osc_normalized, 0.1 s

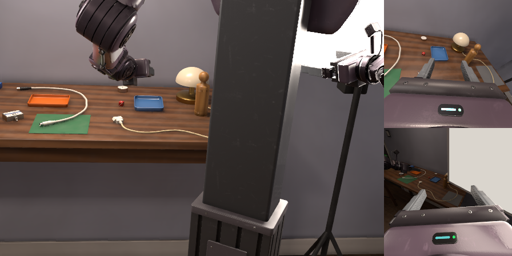R 290 -50 319, 54 82 -16, 84 -51 19, 110. L 313 472 185, 91 18 -37, 27 -94 19, 64. Base. Camera -941 -231 635, 85 35 -39, 41 -91 7

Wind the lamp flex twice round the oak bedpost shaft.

[0.000, 0.000, 0.000, 0.000, 0.000, 0.000, -1.00, 0.002, 0.034, -0.055, -0.019, 0.083, 0.065, -0.17, 0.000, 0.000, 0.000]
